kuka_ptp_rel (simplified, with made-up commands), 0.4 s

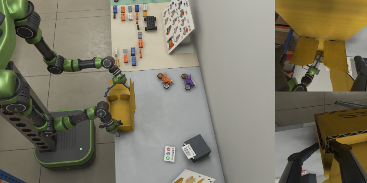R joints -7 -3 113 -35 -94 -81, 516 -220 832, 37 13 -92, 0 99 14, 5, tips 0 -12 144, 12 10 146, -12 11 146. L joints -5 1 98 46 -57 -167, 521 0 852, -9 -80 -59, 100 -7 -5, 126, tips 0 93 134, 12 -92 135, -12 -92 135. Torso joints 598. Base. Camera 611 -850 2419, 2 49 -87, 100 -8 -3

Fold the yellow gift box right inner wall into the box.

R: GRIP(0.0)
L: PTP_REL {A1 -1.55, A2 0.19, A3 -0.51, A4 -0.86, A5 1.31, A6 1.06}
